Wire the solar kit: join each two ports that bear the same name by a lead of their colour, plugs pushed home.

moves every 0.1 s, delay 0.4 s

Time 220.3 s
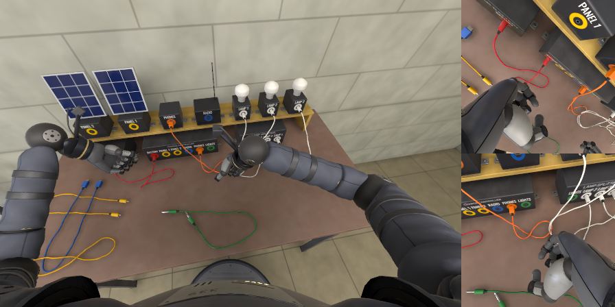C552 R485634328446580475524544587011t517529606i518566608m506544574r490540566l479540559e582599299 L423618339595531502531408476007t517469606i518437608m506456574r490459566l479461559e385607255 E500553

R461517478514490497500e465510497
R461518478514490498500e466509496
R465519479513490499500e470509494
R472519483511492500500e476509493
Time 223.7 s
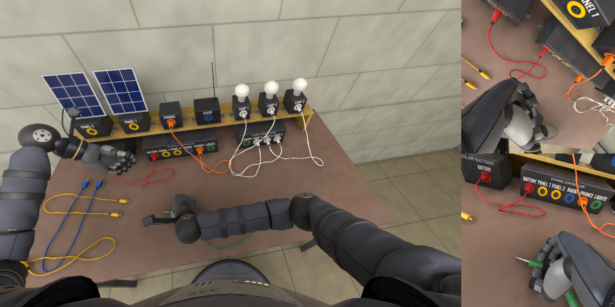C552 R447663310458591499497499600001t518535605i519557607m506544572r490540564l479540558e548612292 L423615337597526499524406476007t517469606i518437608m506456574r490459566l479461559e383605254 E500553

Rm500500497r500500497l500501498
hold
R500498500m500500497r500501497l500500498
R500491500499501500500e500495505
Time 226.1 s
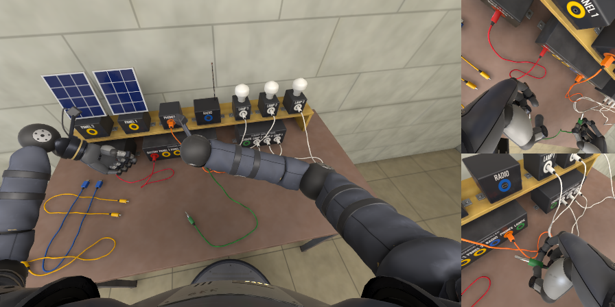C552 R474629345450585515575535556001t519535605i520557607m507546562r490544555l478542550e555598306 L423616337597526499525406476007t517469606i518437608m506456574r490459566l479461559e383605254 E500553

R503541511498518506500t501510494i501489493e493514488
R502538513498516506500t501512493i502487492e491510491
R501531515499514505500t502514492i502485491e489506494
R499518516500509503500t502516490i502483489
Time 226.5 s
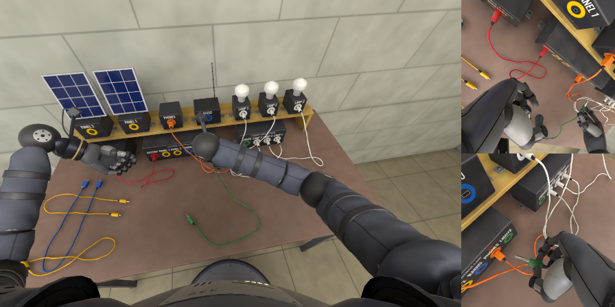C552 R479642353448582524584543534001t519535605i519557607m507546562r490544555l478542550e555604301 L423616337597526499525406476007t517469606i518437608m506456574r490459566l479461559e383605254 E500553

R498506515500504502500t502518489i503482488
R498500510i504483488
Rt501514492i503486491r500500499
Rt501510495i502489494m500500499
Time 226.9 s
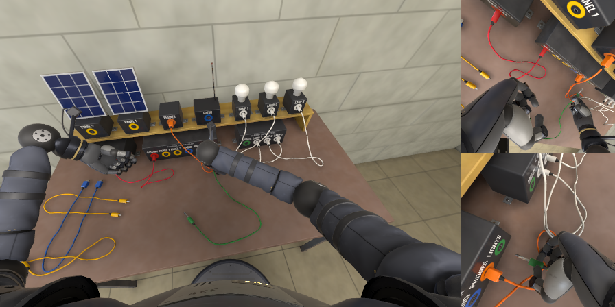C552 R480655359448579533585549516001t519535605i519557607m506546563r490543556l478542550e551606298 L423616337597526499525406476007t517469606i518437608m506456574r490459566l479461559e383605254 E500553

Rt500506497i501493496
R500500500
R500500503497499499500
R500499507495497499500e496489510
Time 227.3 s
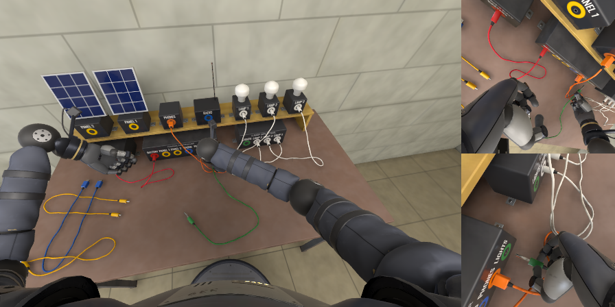C552 R479655362448578534585551515001t519535605i519557607m506546563r490543556l478542550e549606299 L423616337597526499524406476007t517469606i518437608m506456574r490459566l479461559e383605254 E500553

R499498508495496499500e497486512
R499499508496497499500e497487510
R499499507e496490508
R499499508e497491507
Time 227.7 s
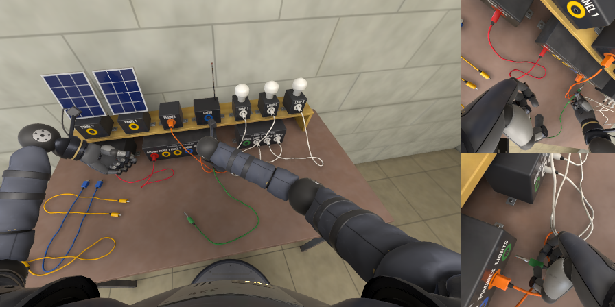C552 R479655363448580531585550514001t518535605i518557607m506546562r490543555l478542550e548605299 L423615337597526499524406476007t517469606i518437608m506456574r490459566l479461559e383605254 E500553

R499500508e497492506
R499500507e498493504
Re499495503
hold
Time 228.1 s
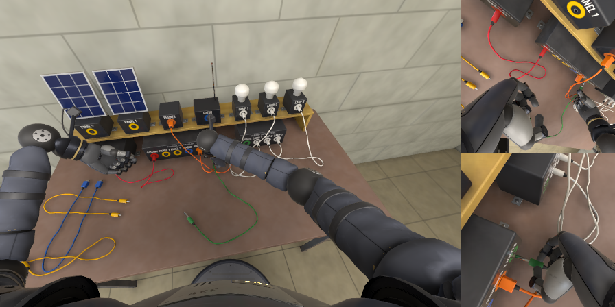C552 R478655366448581525585550515001t518535605i518557607m506546562r490543555l478542550e547600304 L423615337597526499524406476007t517469606i518437608m506456574r490459566l479461559e383605254 E500553

hold
R500499502
R499499505499500500500e496493504
R498500507e494490506
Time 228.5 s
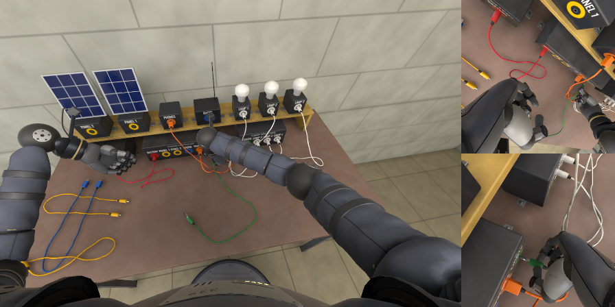C552 R478655369448581526585550515001t518535605i518557607m506546562r490543555l478542550e546597306 L423615337597526499524406476007t517469606i518437608m506456574r490459566l479461559e383605254 E500553

R498500508e494491505
R498499509m500500501l500500501e494491505
R498499509e493491505
R497498509t501509496i502490494e492491504
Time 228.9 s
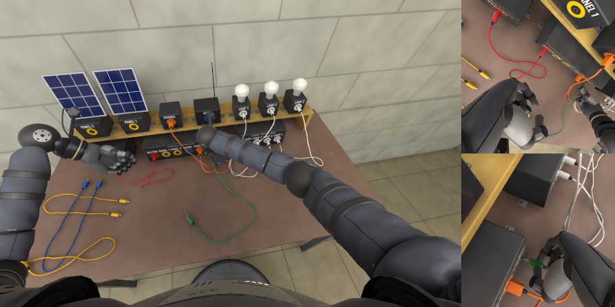C552 R478655370448581525585550514001t518535605i518557607m506546562r490543555l478542550e544594307 L423616337597526499525406475007t517469606i518437608m506456574r490459566l479461559e383605254 E500553

R496498509t502511495i503488493e492491504
R496498508t502513493i503486491l501500500e492491504
R496497508t503515492i504484490e492491504
R495497509t503516491i504482488e491491503
